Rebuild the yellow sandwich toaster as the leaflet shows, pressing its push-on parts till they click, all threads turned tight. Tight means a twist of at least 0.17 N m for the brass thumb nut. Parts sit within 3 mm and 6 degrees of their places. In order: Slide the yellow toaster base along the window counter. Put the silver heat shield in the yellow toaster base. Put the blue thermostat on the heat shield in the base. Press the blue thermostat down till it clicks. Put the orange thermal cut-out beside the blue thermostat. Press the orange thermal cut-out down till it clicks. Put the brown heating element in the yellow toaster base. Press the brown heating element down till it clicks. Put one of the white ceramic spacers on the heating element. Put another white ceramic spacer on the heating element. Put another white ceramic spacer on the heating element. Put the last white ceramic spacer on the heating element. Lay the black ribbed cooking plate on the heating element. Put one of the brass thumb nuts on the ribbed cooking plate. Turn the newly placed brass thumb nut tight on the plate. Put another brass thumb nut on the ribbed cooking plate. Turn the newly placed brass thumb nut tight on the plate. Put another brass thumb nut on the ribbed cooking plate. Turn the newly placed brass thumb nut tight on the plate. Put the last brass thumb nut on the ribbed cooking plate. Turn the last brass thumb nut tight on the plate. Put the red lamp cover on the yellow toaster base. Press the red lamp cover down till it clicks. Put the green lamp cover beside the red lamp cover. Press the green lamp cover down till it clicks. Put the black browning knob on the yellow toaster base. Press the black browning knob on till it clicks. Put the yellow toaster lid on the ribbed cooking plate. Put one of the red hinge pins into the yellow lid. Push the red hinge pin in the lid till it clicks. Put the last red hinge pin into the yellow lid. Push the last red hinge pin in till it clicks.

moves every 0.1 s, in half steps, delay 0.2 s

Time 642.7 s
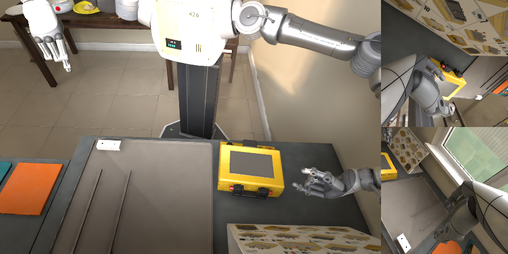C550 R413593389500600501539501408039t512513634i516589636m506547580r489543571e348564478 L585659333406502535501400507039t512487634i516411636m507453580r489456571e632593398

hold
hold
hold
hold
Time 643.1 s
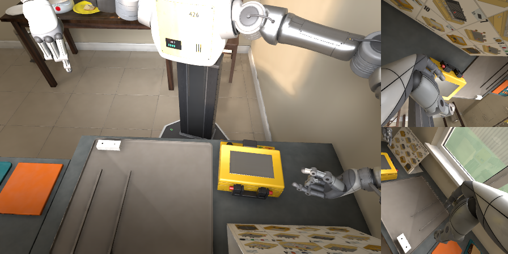C550 R413593389500600501539501408039t512513634i516589636m506547580r489543571e348564478 L585659333406502535501400507039t512487634i516411636m507453580r489456571e632593398

done
